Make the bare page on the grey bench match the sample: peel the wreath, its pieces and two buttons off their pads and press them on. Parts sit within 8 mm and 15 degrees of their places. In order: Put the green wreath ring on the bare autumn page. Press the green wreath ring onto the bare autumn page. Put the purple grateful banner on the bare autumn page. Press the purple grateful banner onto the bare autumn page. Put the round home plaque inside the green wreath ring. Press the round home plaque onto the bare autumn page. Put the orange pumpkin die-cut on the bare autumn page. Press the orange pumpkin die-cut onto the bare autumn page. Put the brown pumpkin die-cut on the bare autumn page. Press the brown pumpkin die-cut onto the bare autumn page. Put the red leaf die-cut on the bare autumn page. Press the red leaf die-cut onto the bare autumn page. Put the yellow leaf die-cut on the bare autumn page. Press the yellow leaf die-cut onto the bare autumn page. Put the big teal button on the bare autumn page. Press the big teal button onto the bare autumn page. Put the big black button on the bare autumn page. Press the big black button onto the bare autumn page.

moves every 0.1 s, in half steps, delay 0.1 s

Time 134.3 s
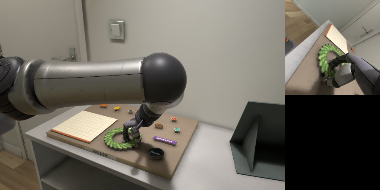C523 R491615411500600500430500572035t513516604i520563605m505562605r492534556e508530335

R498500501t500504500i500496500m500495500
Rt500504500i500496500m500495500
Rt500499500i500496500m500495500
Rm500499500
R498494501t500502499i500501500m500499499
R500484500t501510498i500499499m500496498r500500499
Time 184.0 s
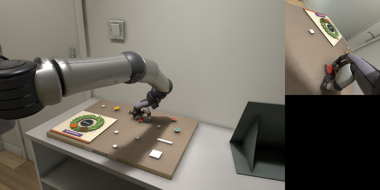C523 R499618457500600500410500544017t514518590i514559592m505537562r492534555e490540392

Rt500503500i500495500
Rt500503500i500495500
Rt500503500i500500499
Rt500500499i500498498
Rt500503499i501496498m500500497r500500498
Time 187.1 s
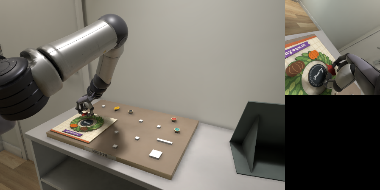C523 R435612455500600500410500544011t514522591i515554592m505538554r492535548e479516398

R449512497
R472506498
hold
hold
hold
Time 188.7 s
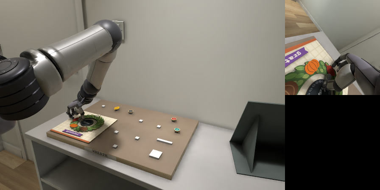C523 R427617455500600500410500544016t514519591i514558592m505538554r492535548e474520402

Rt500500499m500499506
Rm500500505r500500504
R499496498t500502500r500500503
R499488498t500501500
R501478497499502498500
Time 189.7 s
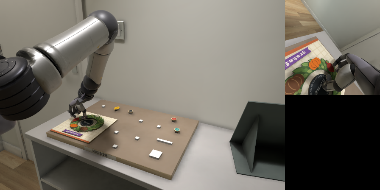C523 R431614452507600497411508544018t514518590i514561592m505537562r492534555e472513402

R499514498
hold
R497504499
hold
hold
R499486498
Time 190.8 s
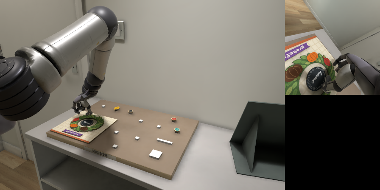C523 R437610456509600499411508544023t514515590i514564592m505537562r492534555e472511400

R599498588520498498500
R602502592520500498500
R601504590520500498500
R596504585520500498500
R583502572518500498500
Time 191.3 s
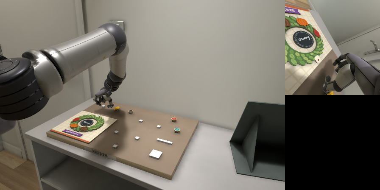C523 R458610476510599513410503544023t514515590i514564592m505537562r492534555e477522401

R566500557514500498500
R540500536510500499500
hold
hold
hold
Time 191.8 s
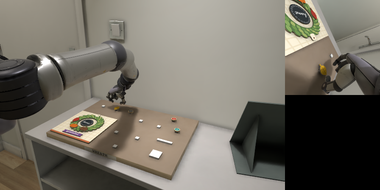C523 R469610486510597521410500544023t514515590i514564592m505537562r492534555e477534403

hold
R496516499
R494534500
R494544500
R494538500t500504500i500496500
R496526499t500505500i500495500
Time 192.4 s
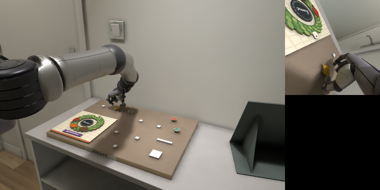C523 R469615486510597521410500544023t514515590i514564592m505537562r492534555e476538404

R497514499i500495500
Ri501495500
Ri501495500
Rt501502500i501495500
Rt501503500i501495500
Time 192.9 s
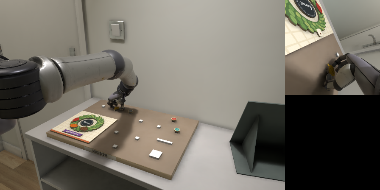C523 R469619486510597522410500544014t514520591i514557592m505537562r492534555e475541404

Rt500499500i500495500
Rt500500499i500499499
R497494499t500503499i500497498m500500498r500500499
R499486498m500500497r500500497
R496472493t500505499i500496498
R493456483i501495499m500500497
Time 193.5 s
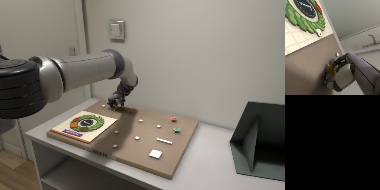C523 R468618486510597521410500544011t514521591i515554592m505537560r492534554e476540404

R484456461i501495498m500500497r500500498
R472468429r500500498
R461486401m500500497r500500498
R456494388
R453498383r500501498
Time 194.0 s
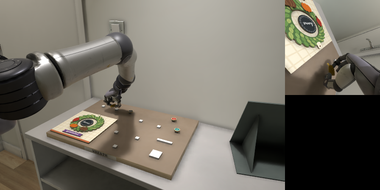C523 R465611476511597522410500545011t514522591i515554592m505537556r492534551e483526398

R451498383
R455500388497498499500
R458504400
R465510417
R473514435
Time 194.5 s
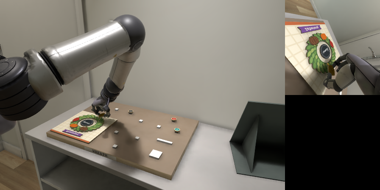C523 R456611452511597522410500544010t514522591i515554592m505537555r492535549e491516386

R482512457
R488508476
hold
hold
hold
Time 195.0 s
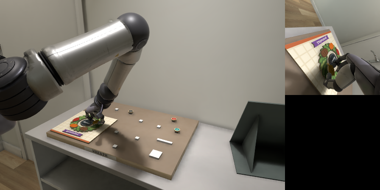C523 R452614443511597521410501544010t514522591i515554592m505537555r492535549e493515383

hold
R498498501
R498504501
R497514503501500502500
R497518503t500501499i500497499
R497514503t500499500i500499500
R498508501t500498500i500501500
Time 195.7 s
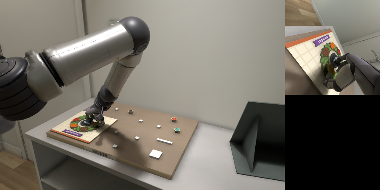C523 R452616443510597521410500544011t514522591i514554592m505537555r492535549e493517383

R497502499t500497500i500503500
R497500499t500496500i500504500
Rt499496500i499506500m500500502r500500502
Rt499498500m500500504r500499504
Rm500500505r500499505
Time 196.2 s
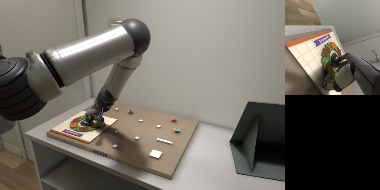C523 R452617443510597521410500544018t514517591i514560592m505537556r492535550e494518383

R498498501t500501500i500500499m500500505r500499504
R498490501r500500503
R501484497499502498500m500500502r500500502
R513482489495504491500m500500501
R528486481492506482500m500500501
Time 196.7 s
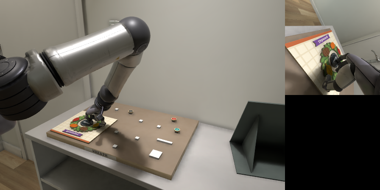C523 R452615443511597521410500544018t513518591i514561591m505537561r492534555e493517383

R526496481493504483500
R515506489
R505512496
R500514500499500498500
hold
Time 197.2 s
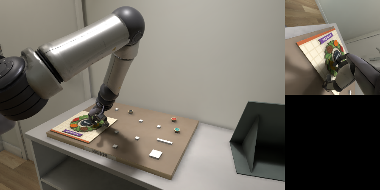C523 R457616440519597517412509546018t514518591i514560591m505537562r492534555e490511384

Ri500501501
hold
Ri499502503
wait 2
R499490498
R504474499t500497500i499506503
R525464499498506501500i499507502
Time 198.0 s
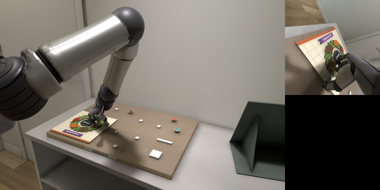C523 R456615440519597517412509546018t514518591i514560591m505537562r492534555e490512384

R553462496497514505500i500503499
R586472494496522508500i500500498
R611484493497528509500e535506445
R623496491495530510500e534514449
R627498492495532512500i500499500e533520452
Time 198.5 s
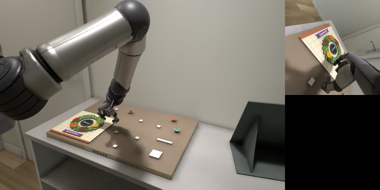C523 R469609439517598513417507555023t514515591i513564592m505537562r492534555e494508376

R627500492495532512500
R627500492495532510500
R627500492495532510500
R627498492495532510500
R627500492497532509500
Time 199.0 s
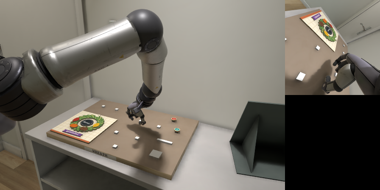C523 R497609437511599507432502573023t514515591i513564591m505537562r492534555e500513367

R627500492497532509500
R627500492495532510500
R623498491495530510500
R605498492497526509500
R582498495498522507500
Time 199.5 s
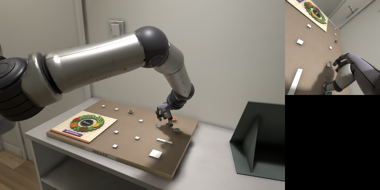C523 R525610435503600501451500587023t514515591i513564591m505537562r492534555e503522367

R551498497
hold
hold
hold
hold
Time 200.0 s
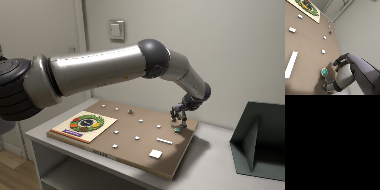C523 R536610435500600500460500591023t514515591i513563591m505537562r492534555e504528369

R498518501
R496536501499500498500
R496546501
R497540503t500504500i500496500
R498526501i500495500
